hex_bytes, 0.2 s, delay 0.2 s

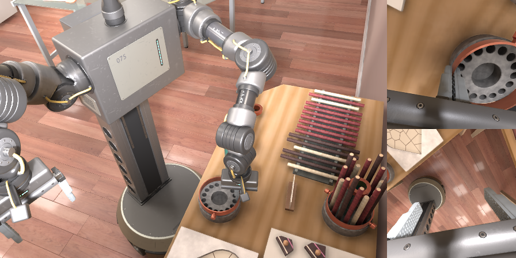R -358 565 322, 0 100 0, -70 0 -71, 110. L 59 950 574, 0 100 0, -99 0 16, 2. Base. Camera 1813, -7 73 68, 100 10 0

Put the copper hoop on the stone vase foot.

800800800800800800000808802812800800800FFF800800800
